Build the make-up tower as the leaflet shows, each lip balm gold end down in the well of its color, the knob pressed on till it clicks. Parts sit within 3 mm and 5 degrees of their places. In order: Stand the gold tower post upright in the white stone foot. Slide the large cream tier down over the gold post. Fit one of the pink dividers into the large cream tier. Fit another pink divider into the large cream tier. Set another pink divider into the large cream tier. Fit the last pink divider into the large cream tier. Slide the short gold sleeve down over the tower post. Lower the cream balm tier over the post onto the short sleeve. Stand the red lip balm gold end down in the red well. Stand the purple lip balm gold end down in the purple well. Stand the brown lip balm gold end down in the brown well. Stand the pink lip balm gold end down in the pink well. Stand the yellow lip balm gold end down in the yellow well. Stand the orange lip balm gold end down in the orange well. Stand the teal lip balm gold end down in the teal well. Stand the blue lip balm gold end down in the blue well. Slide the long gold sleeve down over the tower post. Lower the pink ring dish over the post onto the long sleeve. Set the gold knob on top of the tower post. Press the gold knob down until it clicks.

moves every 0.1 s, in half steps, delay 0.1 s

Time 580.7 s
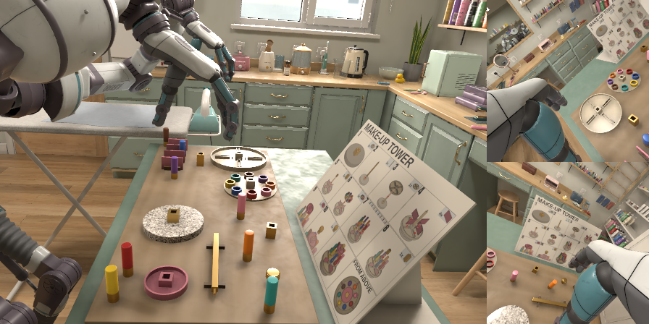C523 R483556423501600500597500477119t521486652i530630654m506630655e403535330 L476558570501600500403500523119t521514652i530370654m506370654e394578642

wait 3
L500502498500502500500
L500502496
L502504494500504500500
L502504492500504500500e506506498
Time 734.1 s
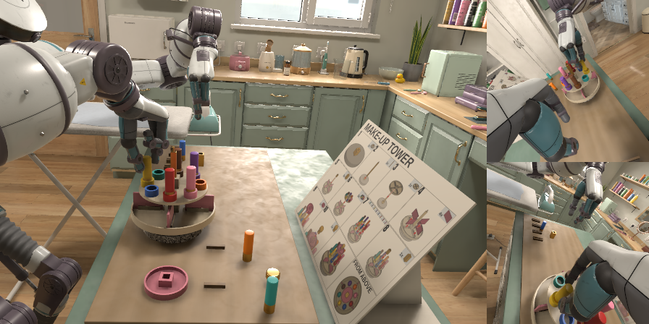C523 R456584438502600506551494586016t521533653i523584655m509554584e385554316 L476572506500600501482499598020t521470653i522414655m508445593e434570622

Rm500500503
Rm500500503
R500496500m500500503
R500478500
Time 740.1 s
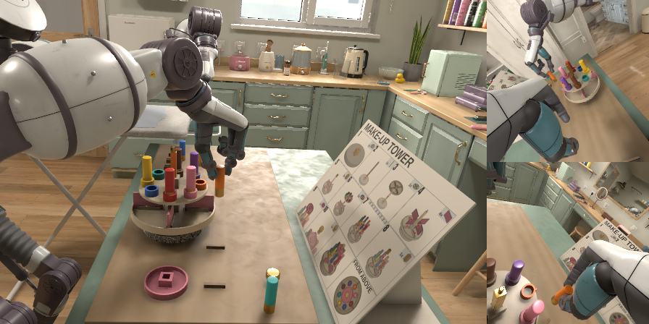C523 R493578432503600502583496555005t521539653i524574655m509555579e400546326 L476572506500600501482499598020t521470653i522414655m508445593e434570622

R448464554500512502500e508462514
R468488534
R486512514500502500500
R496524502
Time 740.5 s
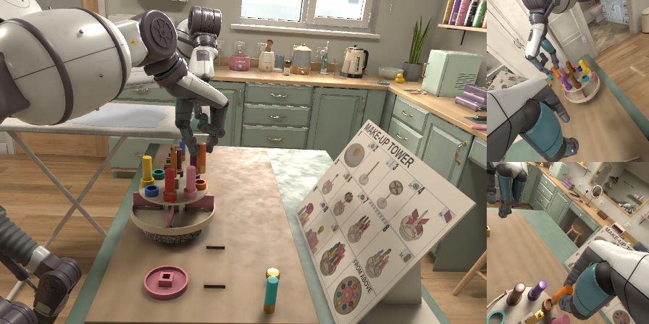C523 R485574440503600501586497550005t521539653i524574655m509555579e401541328 L476572506500600501482499598020t521470653i522414655m508445593e434570622

R500518500
hold
hold
R500500500
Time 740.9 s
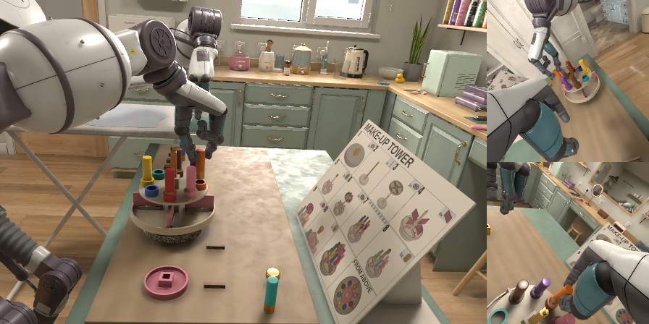C523 R485577440503600502587496550005t521539653i524574655m509555579e402543327 L476572506500600501482499598020t521470653i522414655m508445593e434570622

hold
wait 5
R500502500
R500504500
R500510502
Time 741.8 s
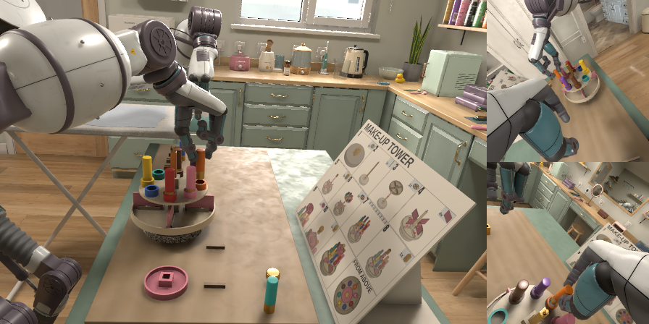C523 R485578440503600502587496550005t521539653i524574655m509555579e402543327 L476572506500600501482499598020t521470653i522414655m508445593e434570622

R500518500t501507498i501493498
R500524500t500502499i500498499
R498526500t500499500i500501500
R500516500
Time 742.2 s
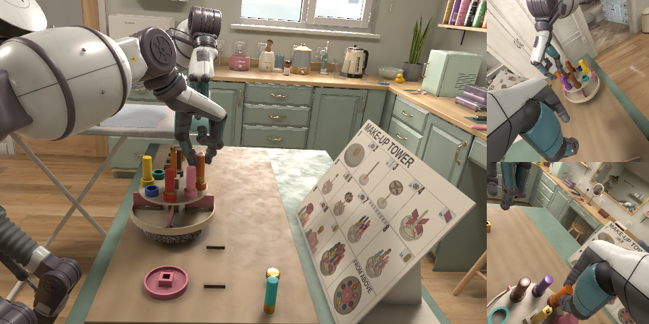C523 R485582440503600502587497550006t521538653i524574655m509555579e402545327 L476572506500600501482499598020t521470653i522414655m508445593e434570622

R500506500t500499500i500501500
R500500500502500502500t500499500i500501500
Rt500497500i499503500
R500500500500500500500t500494500i499508500m500499503
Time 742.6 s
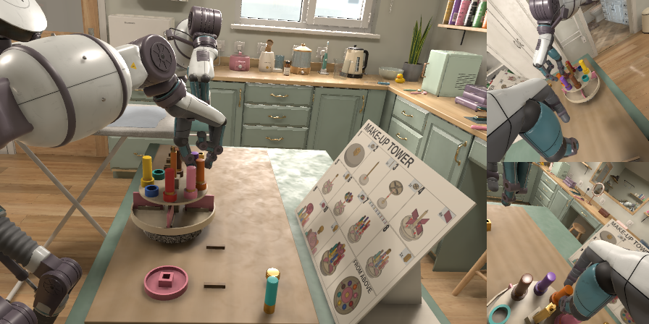C523 R485583440502600503587497550008t521537653i524576655m509555579e402546327 L476572506500600501482499598020t521470653i522414655m508445593e434570622

Rt500494500i499508500m500500505
Rt500496500m500497507
Rm500500509
Rm500501506
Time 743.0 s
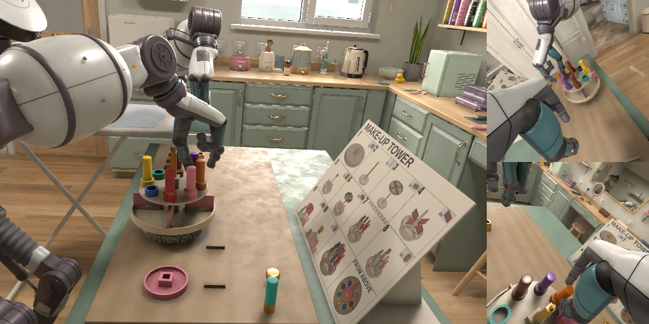C523 R485583440503600502587497550017t521531653i523584655m509553585e402546327 L476572506500600501482499598020t521470653i522414655m508445593e434570622

Rm500501505
R500496500
R500478500m500500503
R500458500e500476506
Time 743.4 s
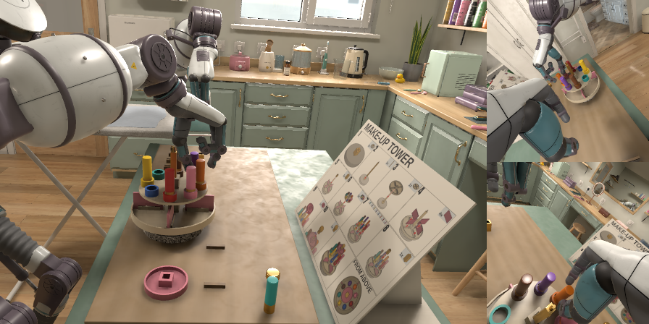C523 R485583440502600502587497550018t521531653i523585655m509554591e402545327 L476572506500600501482499598020t521470653i522414655m508445593e434570622

R502446496e496470504
R508446486500498500500e494476502
R526478456500490500500
R545516424500484500500
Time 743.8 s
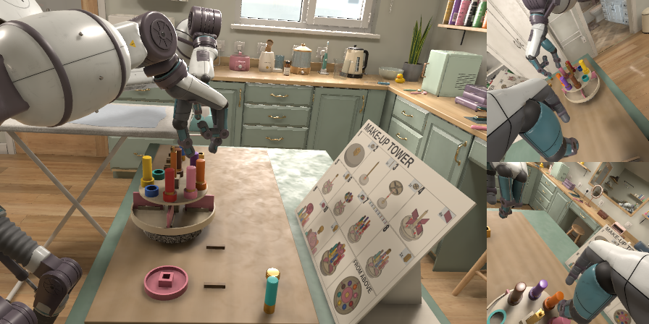C523 R486572438503600502586497551018t521531653i523585655m509554592e400542327 L476572506500600501482499598020t521470653i522414655m508445593e434570622

R555538408500480500500m500500501
R557542404500480500500e480542480
R557540408500480500500e486536486
R555536410500480498500e492538490
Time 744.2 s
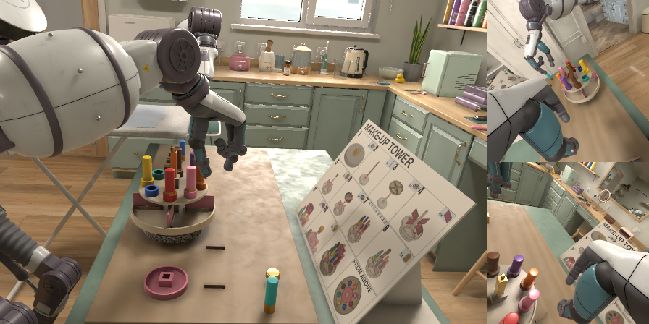C523 R498579418502600503577497563018t521531653i523585655m509554593e396551322 L476572506500600501482499598020t521470653i522414655m508445593e434570622

R555538410500480498500e498538494
R555538408500480500500e506534500
R555538408500480500500e514528506
R555538410500480498500e520524510
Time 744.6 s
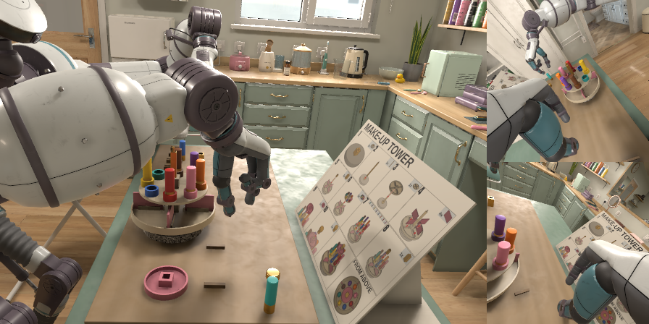C523 R509586401502600503568496573018t521531653i523585655m509554593e396557322 L476572506500600501482499598020t521470653i522414655m508445593e434570622

R553536412498482498500
R549536418498484500500
R536536442498488500500
R520534468498492498500
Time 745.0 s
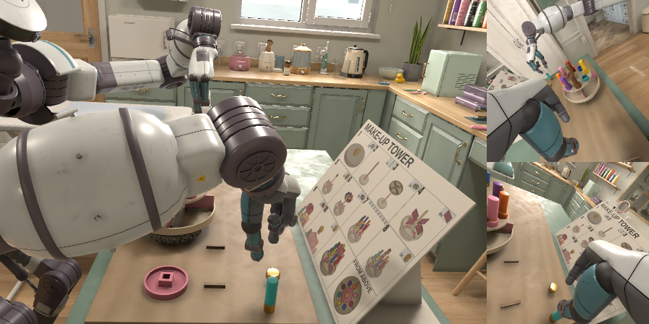C523 R520595382502600504557495582018t521531653i523585655m509554593e401563325 L476572506500600501482499598020t521470653i522414655m508445593e434570622

R508520486
hold
hold
hold
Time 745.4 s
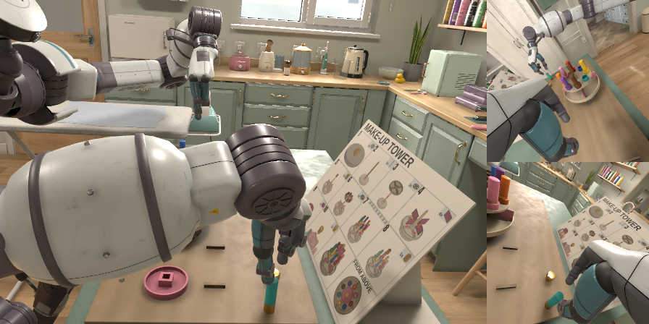C523 R523599377502600504554495584018t521531653i523585655m509554593e403566326 L476572506500600501482499598020t521470653i522414655m508445593e434570622

hold
hold
R500520500
R500540500t501501500i500498500e498512498
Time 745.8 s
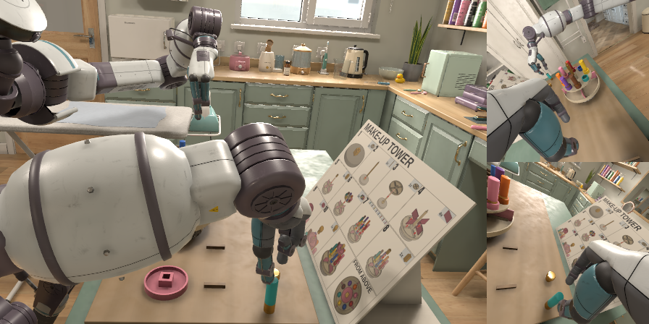C523 R523601377503600503554496584018t521531653i523585655m509554593e403566326 L476572506500600501482499598020t521470653i522414655m508445593e434570622

R500550498500500502500t500504500i500495500e496514498
R500542498
R500526500t500504500i500495500
Rt500503500i500495500
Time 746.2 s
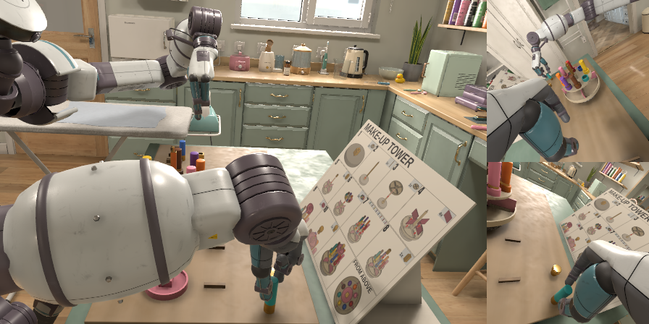C523 R523609377501600503554496584013t521534653i523580655m509554593e403569325 L476572506500600501482499598020t521470653i522414655m508445593e434570622

Rt500503500i500495500
Rt500503500i501495500
Rt500503500i501495500
Rt500504500i501495500
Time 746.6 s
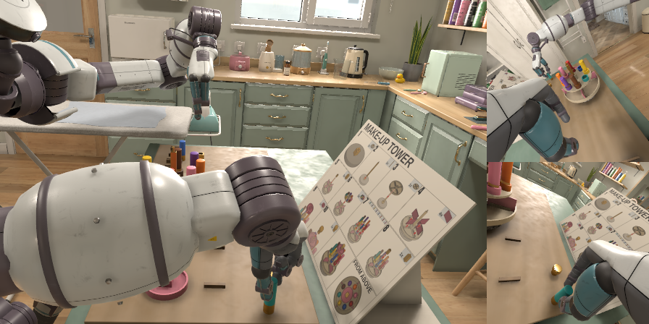C523 R523609377502600503554496584007t521537653i524575655m509554593e403569325 L476572506500600501482499598020t521470653i522414655m508445593e434570622

Rt500502500i500497499m500500499
Rt501506498i501494497m500500497
Rt501510497i501490496m500499496
R500498500m500499496
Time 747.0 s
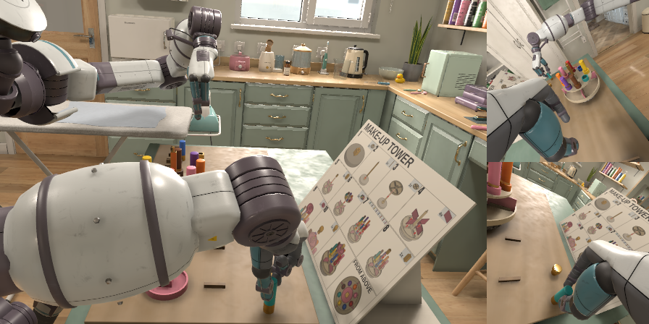C523 R523609377502600503554496584005t521538653i524573654m509554591e403569325 L476572506500600501482499598020t521470653i522414655m508445593e434570622

R500484500m500500496
R500470500m500500496
R500464500m500500496
R500468500m500500496
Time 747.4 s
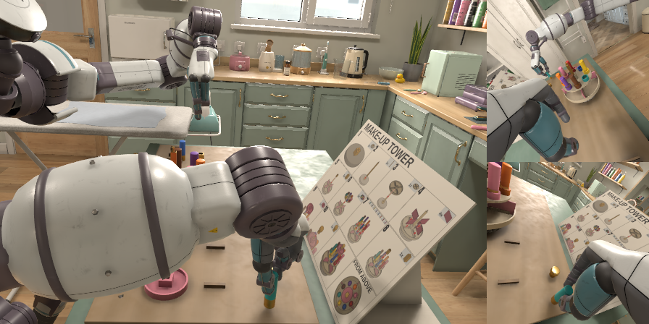C523 R523605377502600503554496584005t521538653i524573654m509554586e403568325 L476572506500600501482499598020t521470653i522414655m508445593e434570622

R500480500
Rm500500496
hold
hold
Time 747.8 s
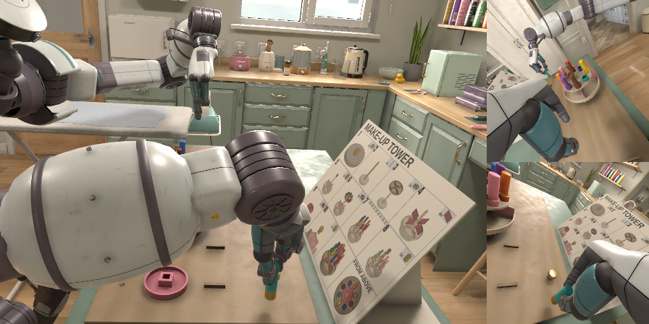C523 R523602377502600503554496584005t521538653i524573654m509554582e403567326 L476572506500600501482499598020t521470653i522414655m508445593e434570622

Rm500501498
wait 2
R488480516500496500500
R474458532500490500500e494476496
R460436548498484500500
